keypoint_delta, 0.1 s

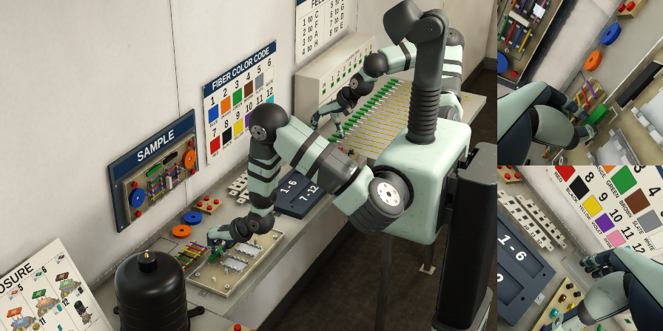R 217 1017 1864, 0 100 -1, -85 0 52, 81, tips 13 -10 103, 18 89 104, 3 90 105, -11 90 102. L -110 1162 1467, -23 97 4, 85 22 -48, 1, tips 13 -30 104, 14 -50 105, 6 -38 52, -8 -36 47. Base. Camera 1194, -1 52 85, 100 2 0

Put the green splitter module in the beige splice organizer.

R500500500 L501500499495500503503502499t501491497i501508497m500500501r500500500 B500500500
